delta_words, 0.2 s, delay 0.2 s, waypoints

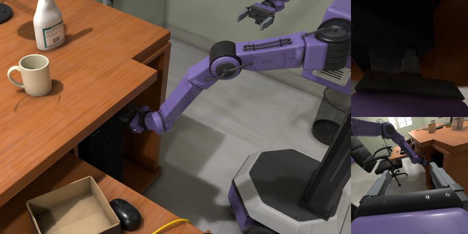R 367 674 1371, -60 7 -80, -80 4 60, 94. L -102 976 1089, -69 47 55, 46 -30 83, 0. Camera 1535, 7 66 75, 99 -10 0

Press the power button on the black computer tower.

R right 0 L right 60 up 20 near 60 tipaway 0 open 68
